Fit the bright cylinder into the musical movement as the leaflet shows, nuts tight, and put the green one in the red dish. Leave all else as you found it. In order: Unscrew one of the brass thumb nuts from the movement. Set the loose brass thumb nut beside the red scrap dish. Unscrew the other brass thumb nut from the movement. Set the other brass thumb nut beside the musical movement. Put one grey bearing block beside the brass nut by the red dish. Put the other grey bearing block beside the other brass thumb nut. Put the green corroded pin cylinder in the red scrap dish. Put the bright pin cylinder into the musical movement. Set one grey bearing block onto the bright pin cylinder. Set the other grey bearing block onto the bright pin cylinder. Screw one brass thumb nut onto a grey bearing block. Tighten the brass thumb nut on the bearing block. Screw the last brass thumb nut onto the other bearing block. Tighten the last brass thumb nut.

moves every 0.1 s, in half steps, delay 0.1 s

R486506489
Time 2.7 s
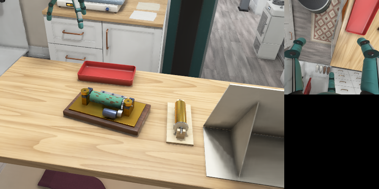C536 R432597507500600500458500409148t500416653i573542653m427542653e478524521

R482506487t500506500i495497500m505497500
R466490477496500506500t500512500i490494500m510494500
R477500485499500503500t500511500i490494500m510494500
R493514495504500496500t500509500i491495500m509495500
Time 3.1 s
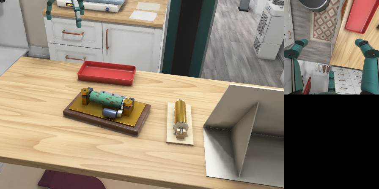C536 R431595506497600498458498409131t500426653i564537653m436537653e478523521

R492516493503500496500t500506500i491495500m509495500
R488510490499500498500t500505500i491495500m509495500
R482502487498500501500t500505500i491495500m509495500
R474498484497500504500t500507500i491495500m509495500
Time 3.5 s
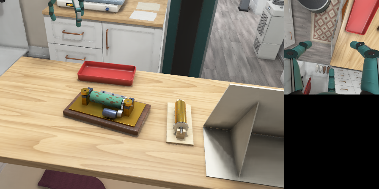C536 R432597507500600499458499409113t500433653i555532653m445532653e478523521

Rt500508500i490495500m510495500
Rt500508500i490494500m510494500
R484506486t500508500i490494500m510494500
R482502473497496504500t500508500i490494500m510494500
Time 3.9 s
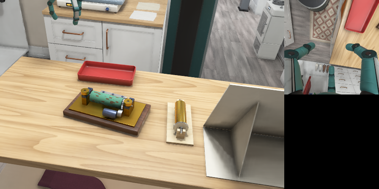C536 R431595506498600498458497409087t500443653i542524653m458524653e478523521

R484502454496486504500t500508500i490494500m510494500
R507520443496476497500t500508500i495497500m505497500
R528536432497466490500t500511500i495497500m505497500
R528532410493456495500t500512500
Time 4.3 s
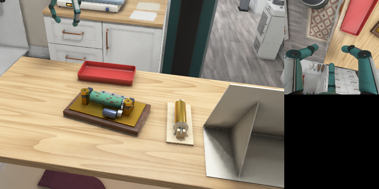C536 R435598497500600495473495404067t500454653i534520653m466520653e481524517

R525522386488448499500t500503499i494497498m506497498
R533518371489440501500t500515496i479488492m521488492
R548522366491432500500t500504500i499500500m501500500e550532452
R572534376496426496500t500513497i489493496m511493496e566576462
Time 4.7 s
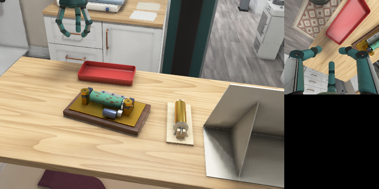C536 R446601475504599488516487402038t500467651i521512649m479512649e491529506

R578518371494422501500t500497502i510506504m490506504
R588506377493422504500t500497501
R600504396496422504500
R614512420500422504500
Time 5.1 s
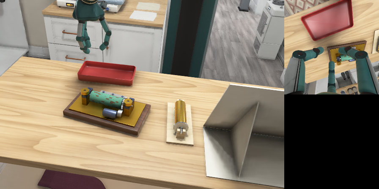C536 R466602452510599488567485427052t500465652i529517653m471517653e507542498

R615508435501422506500i502501500
R612504452502426508500
R604502467503432510500
R594500477503440510500
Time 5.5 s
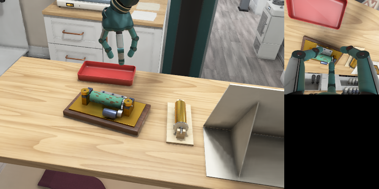C536 R490602442508600495596491472055t500464652i531518653m469518653e524557498

R580500484503448510500
R564498490505456509500
R551498494505466509500
R536500495501476506500
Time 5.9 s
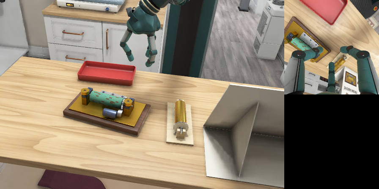C536 R505601441501600500600499504055t500464652i531518653m469518653e535564500

R522502495502484504500
R509502495
hold
hold
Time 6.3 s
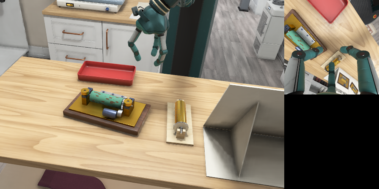C536 R508600441500600500599500512055t500464652i531518653m469518653e537566501

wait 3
R495508491
hold
hold
R499504494
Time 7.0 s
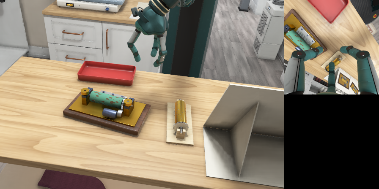C536 R507601441500600500599500511055t500464652i531518653m469518653e537566501

hold
hold
B505500500
B517500501
R495506491500500500500 B533500502
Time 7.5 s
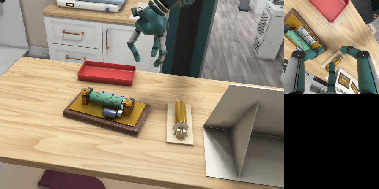C536 R507600440500600500599500511055t500464652i531518653m469518653e537566500

B547500503
R494512483 B555500504
B556500502
B549500503
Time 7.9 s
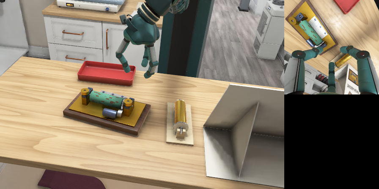C536 R497602417501600500599499512055t500464652i531518653m469518653e529567480

B536500503
B519500503
hold
R491496513
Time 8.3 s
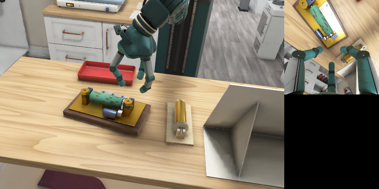C536 R497602407500600501599500513055t500464652i531518653m469518653e525568471

hold
hold
hold
hold
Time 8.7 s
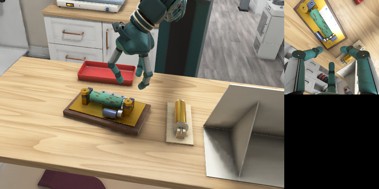C536 R496601408500600500599500513055t500464652i531518653m469518653e525568472

hold
hold
hold
hold
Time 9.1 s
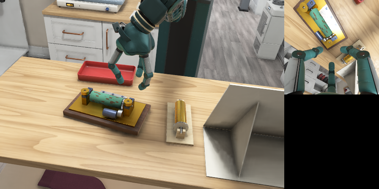C536 R496601409500600500599500513055t500464652i531518653m469518653e525568472

R497522499500502500500
R490540503
R485554505500504500500
R485556505500504500500
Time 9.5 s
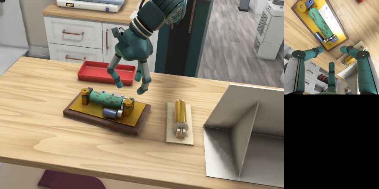C536 R494608409500600500599500511055t500464652i531518653m469518653e525569473

R488546503
R492534502500502500500
R496520502
hold
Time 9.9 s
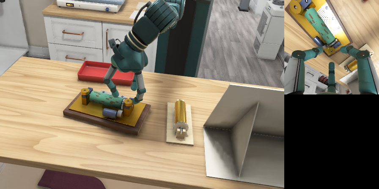C536 R493615410500600501600500510055t500464652i531518653m469518653e524570475

R500502500
hold
R500504500
R502516499
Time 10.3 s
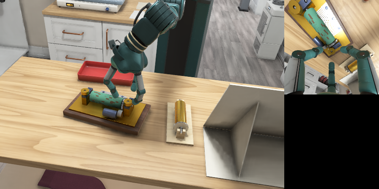C536 R492615410500600500600500510055t500464652i531518653m469518653e524571475

R502528499
R500530500
R493526499501500502500
R463516502508500507500
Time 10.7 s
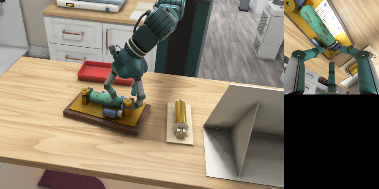C536 R493620410500600501600500510055t500464652i531518653m469518653e524571475

R444508507515500513500
R479504521513500509500
R532502538
R540500559
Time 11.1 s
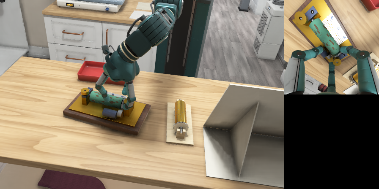C536 R488621413494600508599505510058t500464652i531518653m465520654e524571475

R522502567m504498499
R517502512m507496498
R516504446
R476504432m501499500
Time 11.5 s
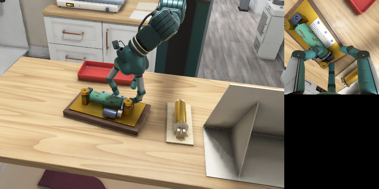C536 R493620418494599508599505510055t500464652i531518653m469518652e526576481

R439506461
R470502503
R526498536498500501500
R537498562
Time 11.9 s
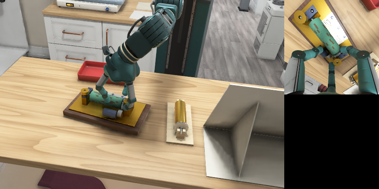C536 R488621413494599508599505510058t500464652i531518653m466520654e524571475

R519502566
R516504510m507496498
R518506445
R476504432
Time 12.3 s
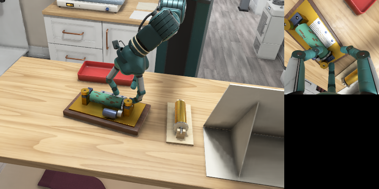C536 R493621418494599508599506510055t500464652i531518653m469518652e526576481

R437504462m500500501
R469502504m499500500
R526498536
R539498561
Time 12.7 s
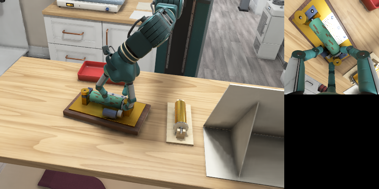C536 R488621413494599508599505510058t500464652i531518653m466520653e524571475

R519500566
R516504510m507496499
R518506445
R477504434m501499500
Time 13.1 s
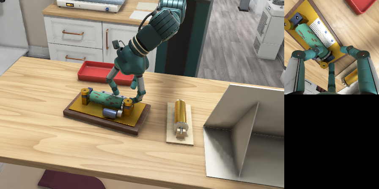C536 R493621418494599508599506510056t500464652i531518653m469518652e526576481

R435504463
R469502504
R526500536
R539498561
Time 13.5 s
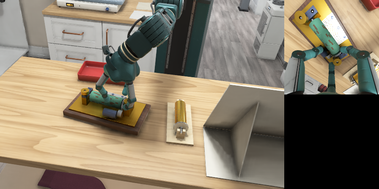C536 R487621412494599509599505510056t500464652i531518653m468518652e522568473

R519500566
R516504510m507496499
R518506445
R477504434m501499500
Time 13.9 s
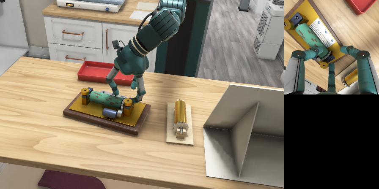C536 R493621416494599508599506510055t500464652i531518653m469518652e526573477

R436504464
R469502504
R526498534
R538498559
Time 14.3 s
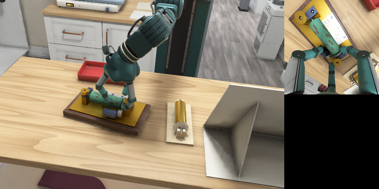C536 R488621413494599508599505510058t500464652i531518653m466520653e524571475

R522502567
R517504512m507496499
R517506447m505497499
R474504433m501499500
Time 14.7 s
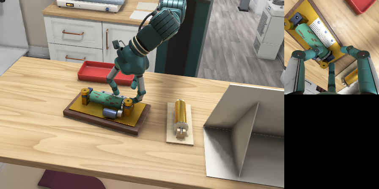C536 R493620418494599508599506510056t500464652i531518653m469518653e526576481

R435504463
R469502504
R526500536
R539498561
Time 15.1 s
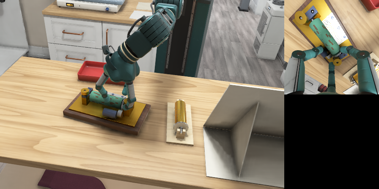C536 R487621412494599509599505510056t500464652i531518653m468518653e522568473

R522500567
R516504510m507496498
R516506446
R477504434m501499500
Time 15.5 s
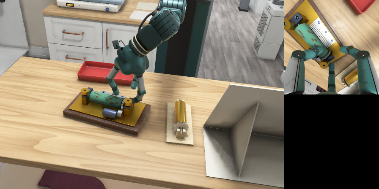C536 R493620416494599508599506510055t500464652i531518653m469518652e526573477

R438504464
R469502504
R524498535
R538498559
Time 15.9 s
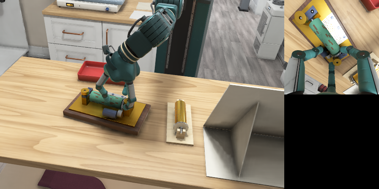C536 R488620413494599508599505510058t500464652i531518653m466520653e524571475

R521502566
R517504512m507496498
R517504447m505497499
R475504434m501499500
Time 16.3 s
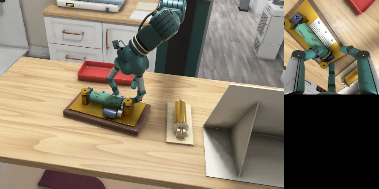C536 R493620416494599508599506510055t500464652i531518653m469518652e526573477

R437504462
R469502504
R526500536
R538500559
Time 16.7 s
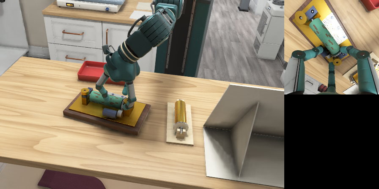C536 R488620413494599508599505510058t500464652i531518653m466520653e524571475

R522502567
R517502512m507496498
R522504445499500498500
R510502429492500493500m501499500
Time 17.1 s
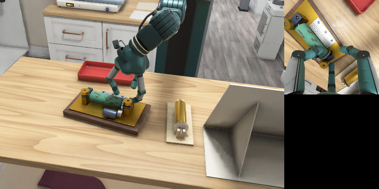C536 R494620416494600508599505510055t500464652i531518653m469518652e527573477

R492504455485500487500
R488500484487500491500
hold
R499500503497500499500
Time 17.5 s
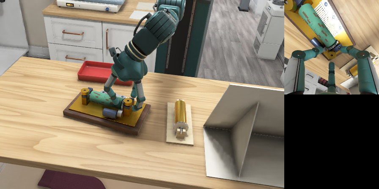C536 R493620410499600501600500510055t500464652i531518653m469518653e524571475

hold
R495504498501500502500
R465504501510500506500
R443504510517500512500
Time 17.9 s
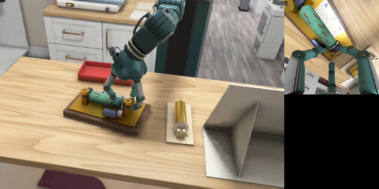C536 R490621410498600503599502510055t500464652i531518653m469518653e523570474

R478504524513500509500
R532502538
R541502558
R523502566
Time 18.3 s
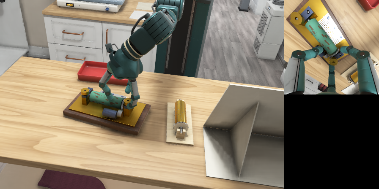C536 R490620415494600508599505510059t500464652i531518653m464521654e524571475

R518502514m507496498
R517504447
R476506432m501499500
R436506460
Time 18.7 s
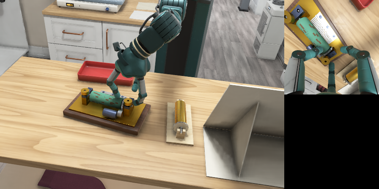C536 R491621413494599509599505510055t500464652i531518653m470518652e525570474

R469502504m499500500
R526498536
R539498561
R522500567
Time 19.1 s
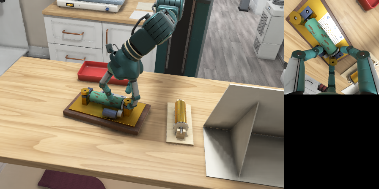C536 R491620417494600508599505510060t500464652i531518653m463521653e525574478

R517504512m507496499
R516506446
R476504432
R437504462
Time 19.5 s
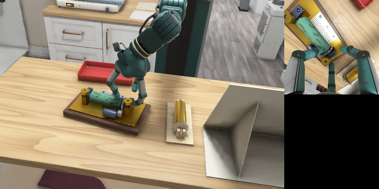C536 R491621413494599509599505510055t500464652i531518653m469518652e525570474

R469502504m499500500
R526498536
R539498561
R522502567m504498499
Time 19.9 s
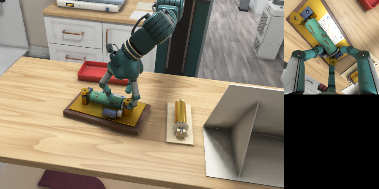C536 R491620417494600508599505510060t500464652i531518653m463521653e525574478

R516504510m508496499
R516506446
R475504434m501499500
R438504464
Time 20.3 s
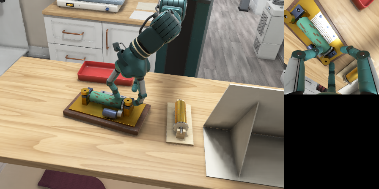C536 R493620414494599508599505510055t500464652i531518653m470517652e526573477

R469502504
R526498534
R538498559
R522502567
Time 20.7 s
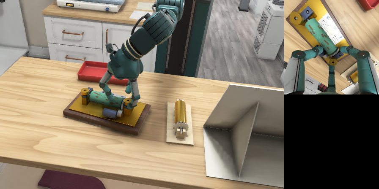C536 R491620417494600508599505510060t500464652i531518653m463521653e525574478

R517504512m508496499
R516506446
R476504432m501499500
R437504462
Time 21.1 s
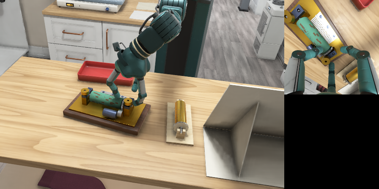C536 R491621413494599509599505510055t500464652i531518653m470517652e525570474

R469502504
R526498536
R539498561
R520502568
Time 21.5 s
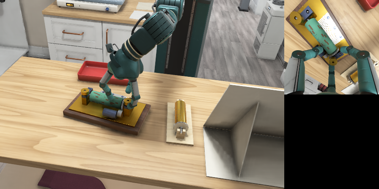C536 R491620417494600508599505510060t500464652i531518653m463521654e525574478

R517504512m507496499
R518504445
R476504432m501499500
R435504463
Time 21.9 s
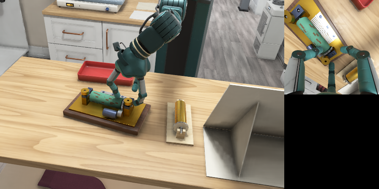C536 R491620412494599509599505510055t500464652i531518653m469518653e525570474

R467502505
R526500536
R539500561
R522502567m504498499
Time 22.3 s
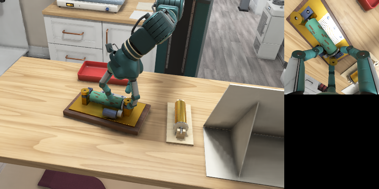C536 R490620415494600508599505510059t500464652i531518653m464521654e524571475

R517502512m507496498
R516504446
R475504434m501499500
R436506464
